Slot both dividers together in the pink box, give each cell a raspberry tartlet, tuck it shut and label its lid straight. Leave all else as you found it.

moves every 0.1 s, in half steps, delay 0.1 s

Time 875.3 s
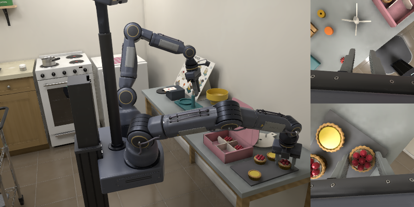C522 R635690517513597522587500451054e557606480 L550636618519598491457500410029e466550626

hold
hold
R498486499501500498497
R498464499
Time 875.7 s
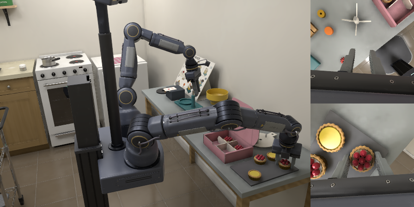C522 R635690518512597522587500451051e557606481 L550636618519598491457500410029e466550626

R488440498500504500500
R468420500502508501497
R442418502500514500500
R421430504500520500500e445412470
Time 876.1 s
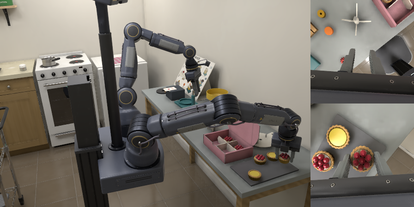C522 R632679518514597522586500448048e554598479 L550636618519598491457500410029e466550626

R406446510500522500500
R398458516501524503497
R395468527499526502496
R397482540500526500508
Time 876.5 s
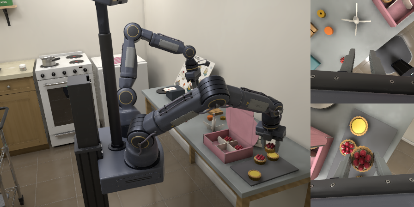C522 R614667519517596520577500436046e541579474 L550636618519598491457500410029e465551626

R406494552500526500500
R410500563501528503497
R417502574499528502500
R424504580500526500508
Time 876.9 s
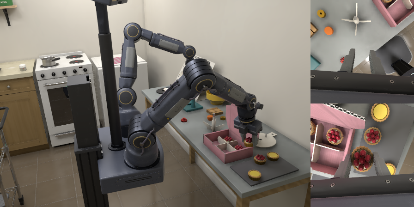C522 R594665529520596516563500422045e531566479 L550636618519598491457500410029e466551626

R429502584500524500500
R432496587500524500500
R431494589500522500508
R434494586502522501500
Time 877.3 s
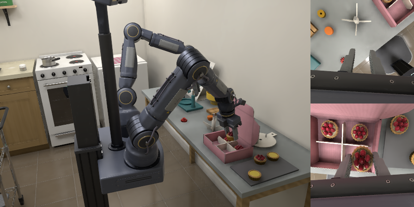C522 R579666547523597512548500412043e527561492 L550636618519598491457500410029e466551626

R439496577502520501500e494494557
R456500557500516500500
R472502535500510500500
R487502515
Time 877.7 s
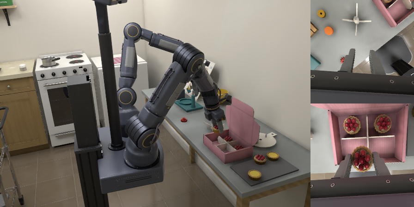C522 R568665563525596509535500406043e525559504 L550636618519598491457500410029e466550626

R496498501502502501500
R499498497
hold
hold
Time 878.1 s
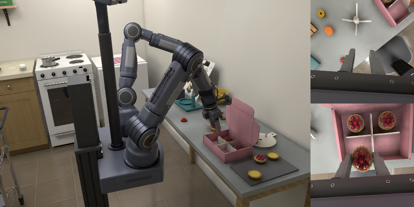C522 R566666565525597509533500406043e525559506 L550636618519598491457500410029e466551626

hold
R503516511
R507538523
R507564523
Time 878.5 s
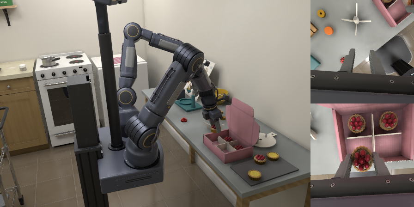C522 R567668566524597509533500406043e526559507 L550636618519598491457500410029e466551626

R503580516
R500584506
R497578501
R499556497
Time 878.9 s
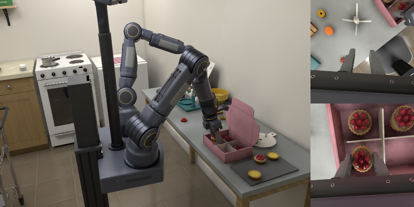C522 R568684569524597509533500406043e532566518 L550636618519598491457500410029e466551626

R499534497
R498514499
R499504497500500500514
hold
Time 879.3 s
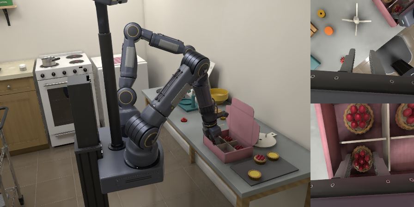C522 R568691569525597509533500406043e534570524 L550636618519598491457500410029e466551626

hold
hold
hold
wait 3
R492476498
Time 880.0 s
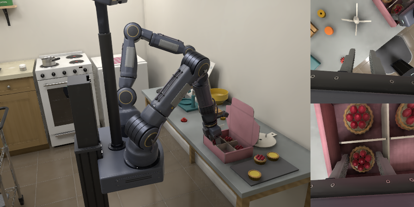C522 R568691569524597509533500406057e534570524 L550636618519598491457500410029e466551626

R485450495
R478422491500498500500
R478406482500494500500
R498404460501484496500
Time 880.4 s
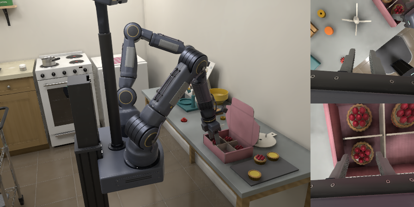C522 R566682568524597509534500406057e530565518 L550636618519598491457500410029e466551626

R523420436502474494500
R544440422502468494500
R556456417504466493516
R565474416504464493500
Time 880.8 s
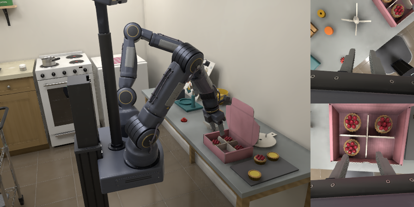C522 R569665557526596514548500412057e524558498 L550636618519598491457500410029e466551626

R571488416504464493500
R576506421504466493500
R580520427504466493500
R582536436504466495500e550564436
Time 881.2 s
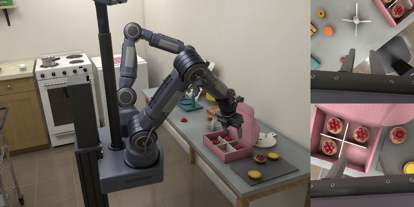C522 R584662540525594524568500427073e525561481 L550636618519598491457500410029e466551626

R581546444506468496500
R580556461506468496500
R579560475506468496500
R563552495504474495500
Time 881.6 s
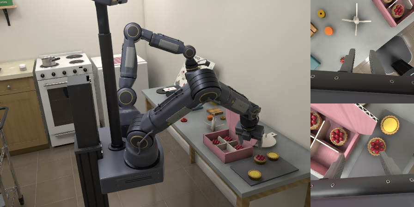C522 R601672529521592533584501445073e536576469 L550636618519598491457500410029e466551626

R542540507503482497500
R518520510
R504506506501496498500
R497498501
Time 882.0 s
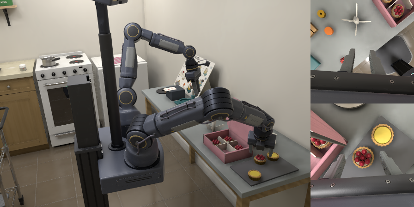C522 R611681529517591538590501457073e545589467 L550636618519598491457500410029e465551626

hold
R498500499
R500508500
R499520502
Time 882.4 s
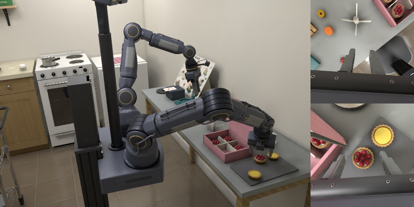C522 R611681529518591538591500458073e545589467 L550636618519598491457500410029e466551626

R497530501
R497532501500502500487
R498530499
R498522499
